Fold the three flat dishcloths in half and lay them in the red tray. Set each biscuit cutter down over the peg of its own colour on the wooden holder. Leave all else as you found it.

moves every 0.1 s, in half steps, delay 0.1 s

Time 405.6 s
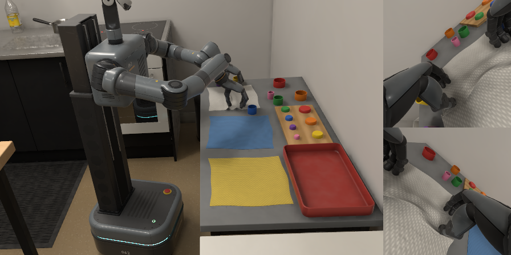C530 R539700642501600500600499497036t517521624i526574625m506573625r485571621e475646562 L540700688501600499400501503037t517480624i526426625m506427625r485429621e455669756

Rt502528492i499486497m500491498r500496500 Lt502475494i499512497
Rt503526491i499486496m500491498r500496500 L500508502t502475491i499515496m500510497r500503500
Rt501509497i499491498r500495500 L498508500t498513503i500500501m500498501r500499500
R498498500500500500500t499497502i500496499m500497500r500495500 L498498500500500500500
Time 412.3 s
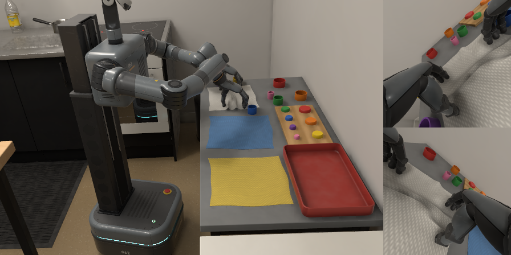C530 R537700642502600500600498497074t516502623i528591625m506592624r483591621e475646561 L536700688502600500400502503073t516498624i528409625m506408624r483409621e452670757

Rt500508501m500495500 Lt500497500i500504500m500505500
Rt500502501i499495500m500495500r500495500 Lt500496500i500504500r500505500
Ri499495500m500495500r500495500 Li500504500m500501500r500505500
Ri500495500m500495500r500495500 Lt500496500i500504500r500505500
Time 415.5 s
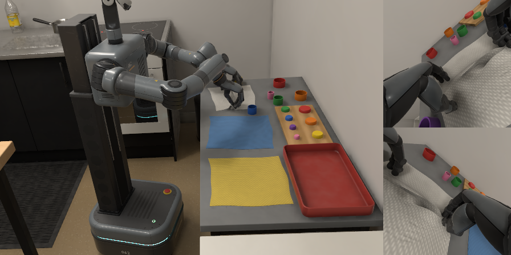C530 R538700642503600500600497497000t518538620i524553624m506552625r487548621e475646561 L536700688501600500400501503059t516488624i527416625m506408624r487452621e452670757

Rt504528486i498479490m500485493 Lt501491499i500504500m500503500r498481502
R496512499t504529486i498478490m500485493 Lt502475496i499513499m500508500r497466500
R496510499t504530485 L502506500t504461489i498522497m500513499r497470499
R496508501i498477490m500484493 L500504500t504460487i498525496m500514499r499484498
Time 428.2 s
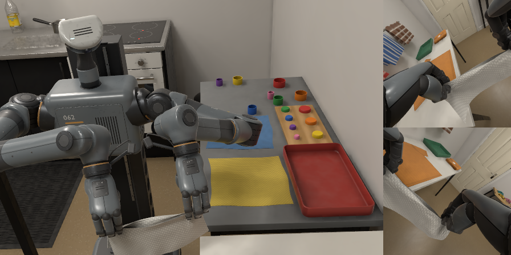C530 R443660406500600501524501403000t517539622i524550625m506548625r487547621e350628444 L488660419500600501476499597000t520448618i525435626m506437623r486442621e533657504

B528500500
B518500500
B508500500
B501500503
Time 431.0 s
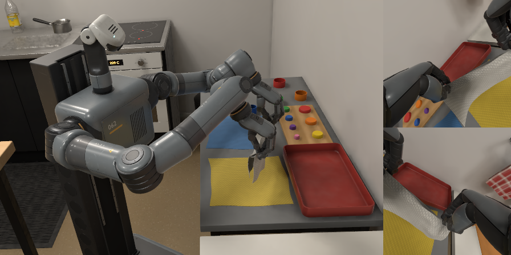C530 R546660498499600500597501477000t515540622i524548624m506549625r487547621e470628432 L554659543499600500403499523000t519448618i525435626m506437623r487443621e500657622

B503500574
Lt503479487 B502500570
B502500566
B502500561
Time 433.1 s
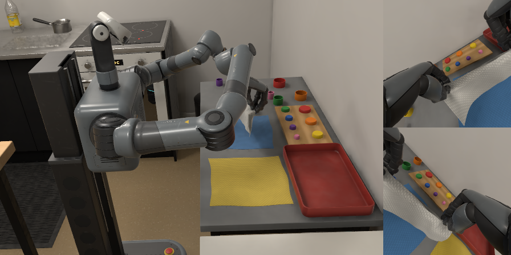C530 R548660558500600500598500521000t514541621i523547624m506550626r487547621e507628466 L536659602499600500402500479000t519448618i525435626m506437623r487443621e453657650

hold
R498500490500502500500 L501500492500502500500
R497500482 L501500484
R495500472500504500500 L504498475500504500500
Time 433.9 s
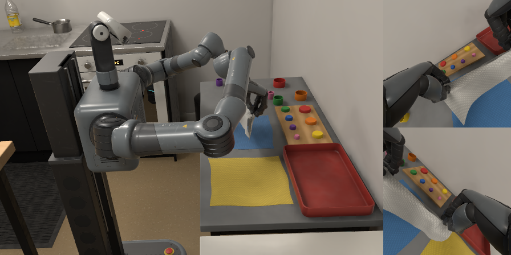C530 R546660545500600501599500514000t514540621i523547624m506550626r487547621e506628455 L538659590499600500401499486000t519448618i525435626m506437623r487443621e460655648

R495500432498508500500 L511500433500508498500
R495500430498508500500 L513500431500510500500
R497502430500508500500 L513502431498510500500
R499502431500508502500e476512443 L515502431498508498500
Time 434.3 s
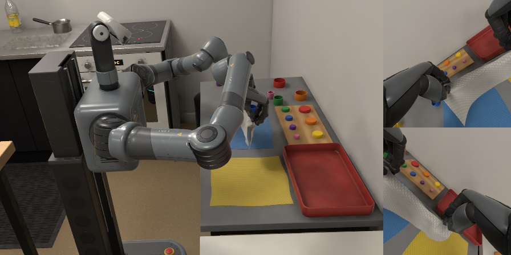C530 R545660532500600500600500509000t514540622i523547624m506550626r487547621e501628443 L540660577499600500400499492000t519448618i525435626m506437623r487443621e471654643

R501502433498508502500 L515502433500506498500
R503502433498508500500 L515502433500506500500
R503502435500506500500 L515502433500506500500
R503504435500504500500 L514504435498506500500
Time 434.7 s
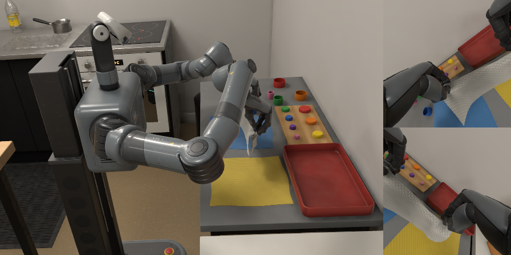C530 R545661516500600501600500503000t514540622i523547624m506550626r487547621e495629432 L543660561500600501400500497000t519448618i525435626m506437623r487443621e482654635

R503504435498504500500 L514504435498506498500
R506502436498504500500 L516504435e542492459
R508504436500504500500 L516504435500504500500e539470467
R510506436500504500500 L516504435500504500500e539472463
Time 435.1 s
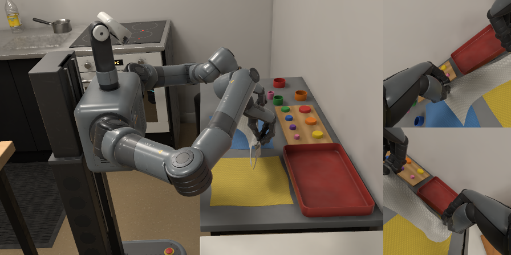C530 R546661504500600500600500501000t515540622i523547624m506550626r487547621e487629422 L546661549500600500400500500000t519448618i525435626m506437623r487443621e491652626

R509508434500504500500 L517506432e537488455
R515512431 L521512430498504498500
R519516430500504502500 L525516429
R524520435 L528520435
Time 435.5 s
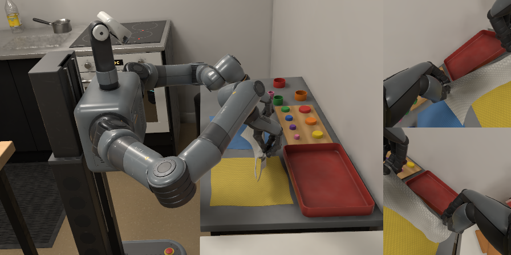C530 R549664489500600500600500498000t515540622i523547624m506550626r487547621e477629413 L550664534500600500400500502000t519448618i525435626m506437623r487443621e499650615

R527522445 L531522444500502500500
R530522463 L532524462
R533520476 L535520476
R533518489 L535518488
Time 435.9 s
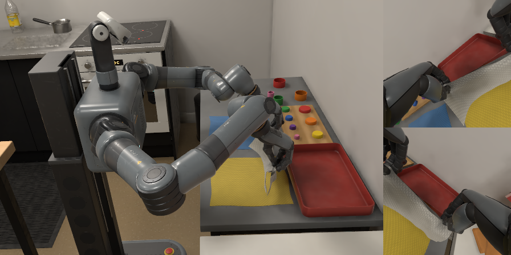C530 R556669479499600500600501498000t515540622i523547624m506550626r487547621e474630411 L557669524500600501400500503000t519448618i525435626m506437623r487443621e503651607

R532516495 L531516493
R526514496 L526514496
R518510497 L520508497
R508504499 L510504498
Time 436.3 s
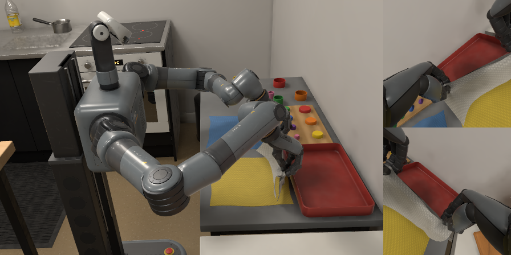C530 R561672478499600500600501497000t515540622i523547624m506550626r487547621e477632413 L563671523500600500400500503000t519448618i525435626m506437623r487443621e503651605

R502500500
hold
hold
hold
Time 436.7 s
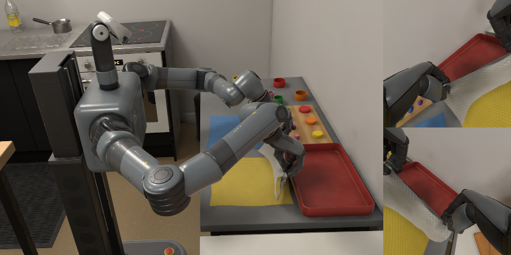C530 R561671478500600500600500497000t515540622i523547624m506550626r487547621e477633413 L563672523500600500400500503000t519448618i525435626m506437623r487443621e503651605

hold
hold
hold
hold
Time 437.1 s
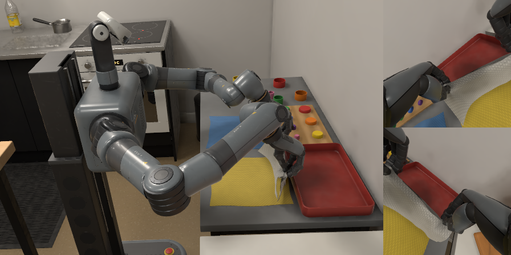C530 R561671478500600500600500497000t515540622i523547624m506550626r487547621e477633413 L563672523500600500400500503000t519448618i525435626m506437623r487443621e503651605

hold
hold
R502502500 L504502499
R506504499 L508504499
R512508498 L510508498
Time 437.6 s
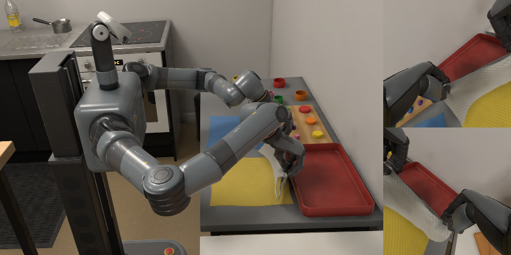C530 R562672478500600500600500497000t515540622i523547624m506550626r487547621e477633413 L564672523500600500400500503000t519448618i525435626m506437623r487443621e503652604

R515512495498502498500 L514510498
R517514495 L520512497
R522514496 L524514496
R528516497 L526516496
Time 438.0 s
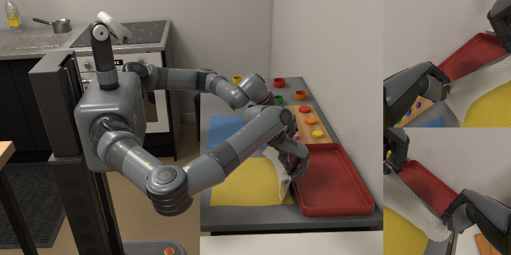C530 R566675477500600499600500497000t515540622i523547624m506550626r487547621e479634414 L567675522500600500400500503000t519448618i525435626m506437623r487443621e504652602

R532516497 L530516497498500498500
R534514498 L534514498
R535512500 L536512500
R535512500 L535510500e506490489
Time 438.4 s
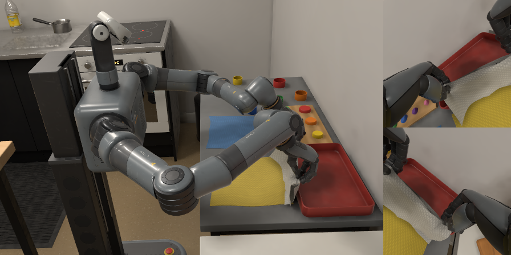C530 R574678477500600499600500497000t515540622i523547624m506550626r487548621e483637417 L576678522500600500400500503000t519448618i525435626m506437623r487443621e505652600

R534512498 L535514500
R532516499 L533516501
R530522499 L528522499
R528526499 L526526500
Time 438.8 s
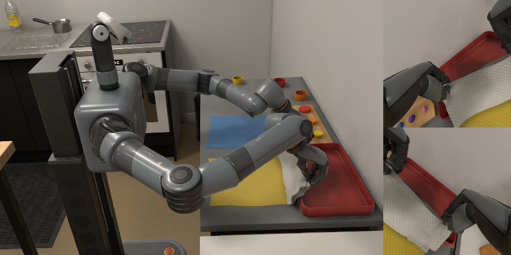C530 R580682477500600499600500497000t515540622i523547624m506550626r487548621e486639421 L582682521500600500400500503000t519448618i525435626m506437623r487443621e506652597

R526526500 L526528500
R526528500 L526528500
R526528500 L526528500
R526526498 L526526500
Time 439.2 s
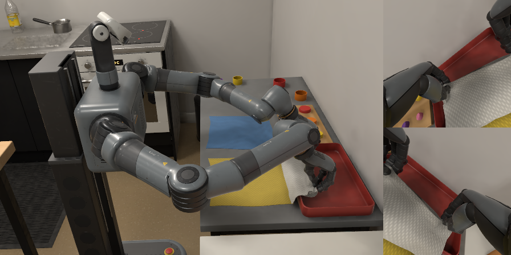C530 R587688476500600500600500497000t515540622i523547624m506550626r487547621e489642424 L588688521500600500400500503000t519448618i525435626m506437623r487443621e506653593

R528524499 L528522499
R530520499 L531520501
R534516498 L535518500
R535514500 L535514500
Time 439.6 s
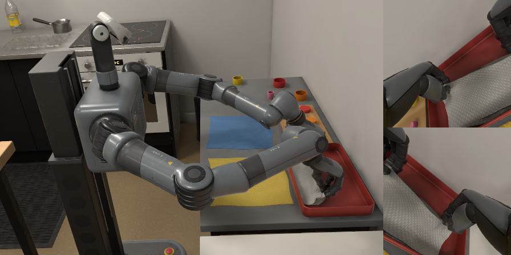C530 R593692476500600500600500496000t515540622i523547624m506550626r487548621e493644429 L594693521500600500400500503000t519448618i525435626m506437623r487443621e506653588

R535512500 L535510500
R534510498 L535510500
R534510498 L534508498
R533508501 L532506499
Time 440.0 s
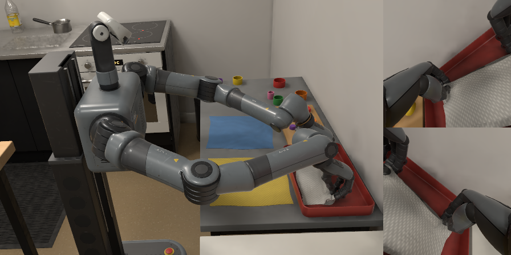C530 R601695476500600500600500497000t515540622i523547624m506550626r487548621e497645435 L603695521500600500400500503000t519448618i525435626m506437623r487443621e507652581

R530506499 L529506501
R524502500 L524504500
R520500501 L520502499
R514500500 L514500500
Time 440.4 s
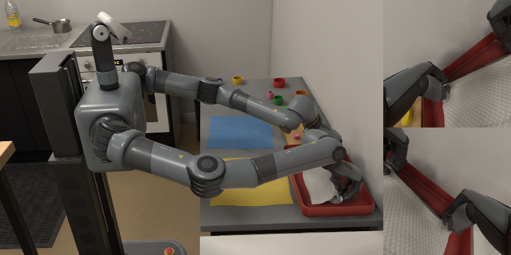C530 R606696476500600499600500497000t515540622i523547624m506550626r487548621e500645441 L607696520500600500400500503000t519448618i525435626m506437623r487443621e507650573

R510502500 L510498500
R506500499 L506500501
hold
hold
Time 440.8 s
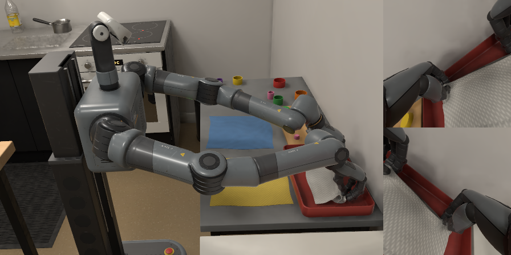C530 R607696476500600499600500496000t515540622i523547624m506550626r487547621e501645443 L609696520500600500400500503000t519448618i525435626m506437623r487443621e507649570

hold
Rt506528486i499482491m500489493r500502500 Lt502483490i498525490m500506497r500499500
Rt504512495i500498498m500502497r499509501 Lt500500499i499513495m500501499r499494500
Rt503491501i501514501m500516500r498521502 Lt498521505i500500499m500495501r499491500
Rt502483502i502521501m500518499r499516500 Lt498528506i501495499m500493501r499491500
Rt503479503i502521500m500517499 Lt498531505i501492499m500492501r499492500
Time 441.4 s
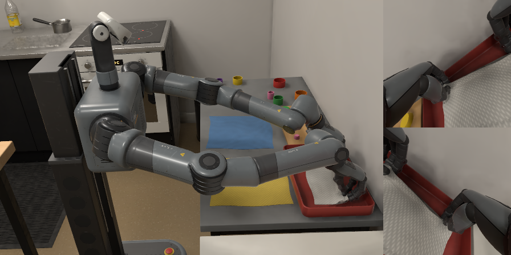C530 R607696475500600499600500496009t516535622i524558625m506562625r486564622e501645443 L609696521500600500400500503011t517462622i525436625m506433624r486435621e507649570

Rt501487502i501514500m500509500r499507499 Lt499516502i501493500m500496501
Rt500495501i500505500m500503500 Lt500505500i500498500
Rt500501500
Rt500501500i500499500r500501500 Lm500501500
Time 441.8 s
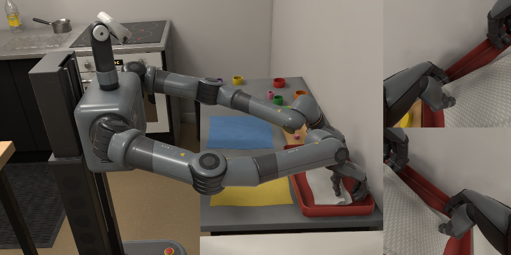C530 R607696475500600499600500496031t517523624i526571625m506570625r485570621e501645443 L609696521500600500400500503030t517477623i526430625m506430625r485430621e507649570

Ri500499500
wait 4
R500498502
hold
hold
hold
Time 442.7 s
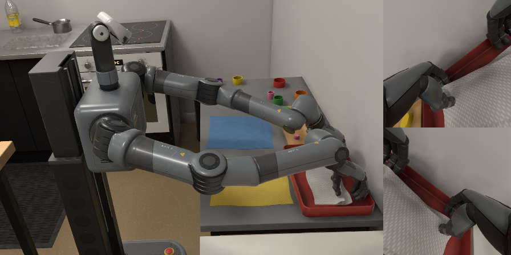C530 R608696476500600499600500496031t517523624i526570625m506570625r485570621e501645443 L609696521500600500400500503030t517477623i526430625m506430625r485430621e507649570

R498492500 L500490500
R498482500 L500480500
R498466500502498500500 L498466500
R498456500t500499500i500502500m500502500r500502500 L496458501t500501500i500498500m500498500r500498500
R494452499 L492452503
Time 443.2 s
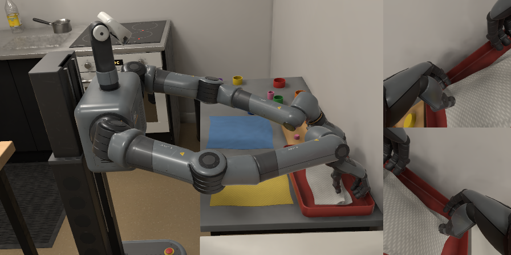C530 R607691476500600500600500497031t517523624i526570625m506570625r485570621e501643442 L609691520500600500400500503030t517477623i526430625m506430625r485430621e508647572

R486452500t500498500r500502500 L486450502500500502500t500503500i500497500m500497500r500497500e506478523
R476450502t500497500i500502500m500502500r500503500 L478450504t500503500i500497500m500497500r500497500e506480534
R466454504r500502500 L468452503
R462462504t500496500i500504500m500504500r500503500 L462462504t500503500i500497500m500497500r500497500
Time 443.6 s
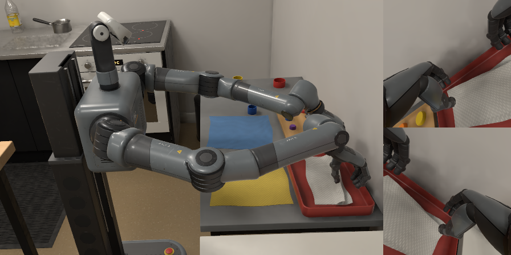C530 R602679476501600500600499497036t517521624i526573625m506573625r485574621e498639437 L604679521500600500400500503037t517480623i526426625m506426625r485426621e509643579

R460470505t500498500i500501500m500502500r500501500 L460470505
R458476505t500496500i500504500m500504500r500504500 L456474505t500504500i500497500m500497500r500496500
R454480505t500498500i500501500m500501500r500502500 L452478506t500502500r500498500
R452482506t500496500i500504500m500504500r500504500e479498469 L452484506t500504500i500497500m500497500r500497500
